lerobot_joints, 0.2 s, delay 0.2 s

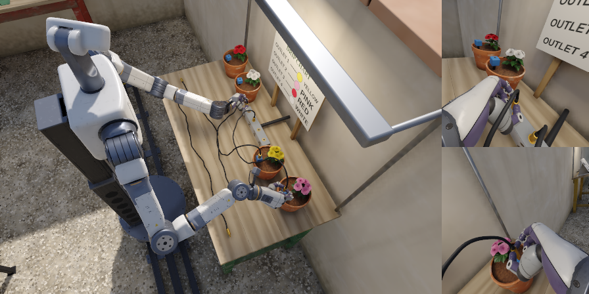R joints -3 43 0 104 -7 -44 119, 592 -468 198, 82 21 -54, 32 -94 11, 3, tips 20 32 108, 19 55 108, 6 45 62, -10 42 57, -20 38 54. L joints 35 6 -55 70 -31 -70 144, 691 55 98, 73 -28 -62, -41 -91 -6, 2, tips 18 -34 106, 19 -58 109, 7 -44 71, -9 -40 63, -21 -38 54. Torso joints 825. Base. Camera 165 -751 1285, 21 46 -86, 91 -41 0
{"right_j1.pos": -3.5, "right_j2.pos": 43.1, "right_j3.pos": -0.4, "right_j4.pos": 104.2, "right_j5.pos": -7.0, "right_j6.pos": -44.2, "right_j7.pos": 118.8, "right_grip.pos": 3, "right_thumb_x.pos": 20.3, "right_thumb_y.pos": 32.4, "right_thumb_z.pos": 107.7, "right_index_x.pos": 18.6, "right_index_y.pos": 55.3, "right_index_z.pos": 108.0, "right_middle_x.pos": 6.5, "right_middle_y.pos": 45.0, "right_middle_z.pos": 62.5, "right_ring_x.pos": -9.8, "right_ring_y.pos": 42.5, "right_ring_z.pos": 56.5, "right_little_x.pos": -20.3, "right_little_y.pos": 37.9, "right_little_z.pos": 54.2, "left_j1.pos": 34.7, "left_j2.pos": 6.3, "left_j3.pos": -55.5, "left_j4.pos": 70.0, "left_j5.pos": -30.5, "left_j6.pos": -69.7, "left_j7.pos": 143.6, "left_grip.pos": 2, "left_thumb_x.pos": 18.4, "left_thumb_y.pos": -33.9, "left_thumb_z.pos": 106.3, "left_index_x.pos": 19.1, "left_index_y.pos": -57.7, "left_index_z.pos": 108.5, "left_middle_x.pos": 6.7, "left_middle_y.pos": -43.6, "left_middle_z.pos": 70.9, "left_ring_x.pos": -9.5, "left_ring_y.pos": -39.8, "left_ring_z.pos": 62.8, "left_little_x.pos": -20.7, "left_little_y.pos": -38.1, "left_little_z.pos": 54.3, "t1.pos": 824.5, "forward.pos": 0.0, "left.pos": 0.0, "turn_left.pos": 0.0}

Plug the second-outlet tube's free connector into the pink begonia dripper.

{"right_j1.pos": 0.2, "right_j2.pos": 41.8, "right_j3.pos": -2.5, "right_j4.pos": 101.1, "right_j5.pos": -5.3, "right_j6.pos": -44.2, "right_j7.pos": 118.0, "right_grip.pos": 0, "right_thumb_x.pos": 19.7, "right_thumb_y.pos": 49.7, "right_thumb_z.pos": 95.3, "right_index_x.pos": 23.6, "right_index_y.pos": 35.5, "right_index_z.pos": 92.3, "right_middle_x.pos": 6.5, "right_middle_y.pos": 45.0, "right_middle_z.pos": 62.8, "right_ring_x.pos": -10.0, "right_ring_y.pos": 42.6, "right_ring_z.pos": 55.9, "right_little_x.pos": -19.6, "right_little_y.pos": 37.9, "right_little_z.pos": 54.6, "left_j1.pos": 35.8, "left_j2.pos": 4.1, "left_j3.pos": -54.3, "left_j4.pos": 64.6, "left_j5.pos": -29.0, "left_j6.pos": -66.6, "left_j7.pos": 144.6, "left_grip.pos": 1, "left_thumb_x.pos": 20.3, "left_thumb_y.pos": -53.2, "left_thumb_z.pos": 94.0, "left_index_x.pos": 23.0, "left_index_y.pos": -38.3, "left_index_z.pos": 94.0, "left_middle_x.pos": 6.7, "left_middle_y.pos": -43.6, "left_middle_z.pos": 70.8, "left_ring_x.pos": -9.6, "left_ring_y.pos": -39.9, "left_ring_z.pos": 62.9, "left_little_x.pos": -20.5, "left_little_y.pos": -38.2, "left_little_z.pos": 54.1, "t1.pos": 824.6, "forward.pos": 0.0, "left.pos": 0.2, "turn_left.pos": 0.0}
